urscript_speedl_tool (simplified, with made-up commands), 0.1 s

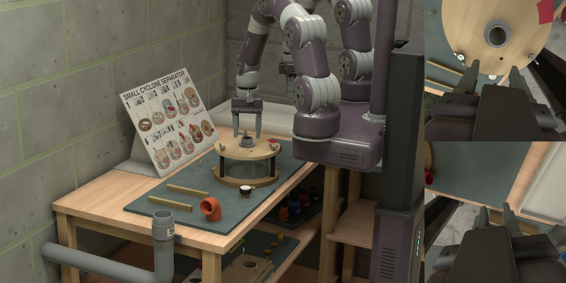R 283 659 2353, 1 100 0, -1 0 100, 30. L 110 696 2026, 1 100 1, 99 -1 -16, 60. Base. Camera 876, 0 34 94, 100 0 0

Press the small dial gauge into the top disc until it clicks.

right: speedl(in_tool([0.000, 0.000, 0.000, 0.00, 0.00, 0.00]), a=5)
right: rq_move(173)
left: speedl(in_tool([-0.228, 0.013, 0.088, 0.00, -0.03, -0.38]), a=5)
left: rq_move(91)
set_base([0.000, 0.000, 0.00])
